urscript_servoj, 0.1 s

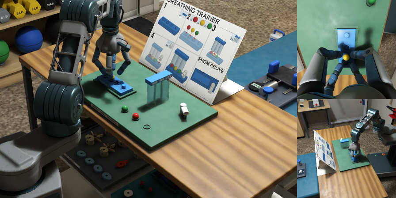R joints -15 -28 37 76 0 66 -101, 561 361 88, 0 0 -100, -80 60 0, 38, tips 0 -29 157, 28 0 157, 0 28 157, -28 0 157. Torso joints 534. Camera -203 -1054 1035, 46 69 -56, 84 -54 2
servoj([-0.2641, -0.4874, 0.6539, 1.3311, 0.0059, 1.1540, -1.7552])
rq_move(195)
set_thumb([0.000, -0.029, 0.157])
set_index([0.028, 0.000, 0.157])
set_middle([0.000, 0.028, 0.157])
set_ring([-0.028, 0.000, 0.157])
set_torso([0.534])

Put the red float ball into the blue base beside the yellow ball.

servoj([-0.2160, -0.5100, 0.5490, 1.4105, 0.0052, 1.1824, -1.7798])
rq_move(192)
set_thumb([0.000, -0.030, 0.158])
set_index([0.029, 0.000, 0.158])
set_middle([0.000, 0.029, 0.157])
set_ring([-0.029, 0.000, 0.157])
